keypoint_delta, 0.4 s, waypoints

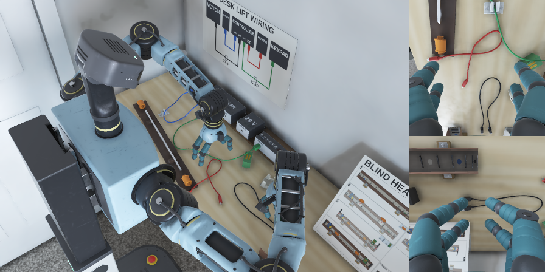R 203 948 603, 0 100 0, -60 0 80, 23, tips 19 -20 131, 19 20 131, -19 20 131, -19 -20 131. L 26 1004 891, 0 100 0, 81 0 58, 105, tips 19 60 131, 19 -61 131, -19 -61 131, -19 61 132. Base. Camera 1142, 0 72 69, 100 0 0

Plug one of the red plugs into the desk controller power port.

R500500500498500504503500497t500501500i500500500m500500500r500499500 L519559439486500451513500566t500480493i500518496m500518496r500482498 B500500500
